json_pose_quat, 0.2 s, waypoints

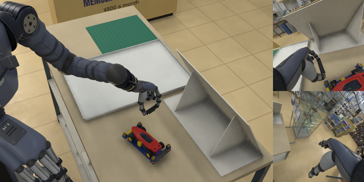R 472 -189 468, 0 0 -100, 100 0 0, 96, tips 15 -12 123, 21 106 124, 4 106 125, -13 107 122, -28 104 102. L 487 365 103, 28 -12 -95, -41 -91 0, 36, tips 15 -10 124, 15 -78 125, 6 -45 62, -10 -43 56, -22 -42 51. Base. Camera 789 -417 1010, -30 65 -70, 91 42 0
{"right": {"position": [0.472, -0.189, 0.468], "rotation": [0.000, 0.708, 0.707, -0.001], "gripper": 0.096, "thumb": [0.015, -0.012, 0.123], "index": [0.021, 0.106, 0.124], "middle": [0.004, 0.106, 0.125], "ring": [-0.013, 0.107, 0.122], "little": [-0.028, 0.104, 0.102]}, "left": {"position": [0.487, 0.365, 0.103], "rotation": [0.031, 0.966, -0.207, 0.151], "gripper": 0.036, "thumb": [0.015, -0.010, 0.124], "index": [0.015, -0.078, 0.125], "middle": [0.006, -0.045, 0.062], "ring": [-0.010, -0.043, 0.056], "little": [-0.022, -0.042, 0.051]}, "base": [0.000, 0.000, 0.000]}

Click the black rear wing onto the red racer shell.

{"right": {"rotation": [0.000, 0.708, 0.707, 0.000]}, "left": {"position": [0.515, 0.317, 0.102], "rotation": [0.034, 0.967, -0.202, 0.154], "gripper": 0.021, "thumb": [0.016, -0.023, 0.123], "index": [0.016, -0.065, 0.123], "ring": [-0.010, -0.042, 0.056]}, "base": [0.000, 0.000, -0.001]}
